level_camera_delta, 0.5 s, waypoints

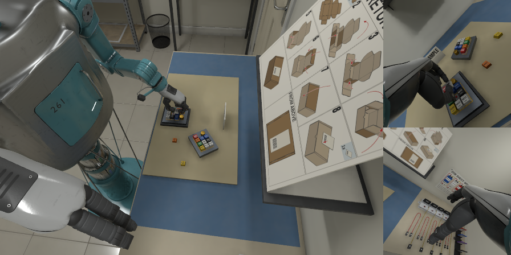R -142 289 69, 0 100 0, 95 0 -32, 96, tips 15 -12 123, 21 106 124, 4 106 125. L -86 754 595, -1 100 -1, -99 0 17, 4, tips 17 -33 107, 18 -59 109, 7 -44 68. Base. Camera 818, -3 83 56, 100 3 0

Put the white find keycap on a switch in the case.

R500500500 L482514513501492499496t500497499i500503499m500500500 B500500500
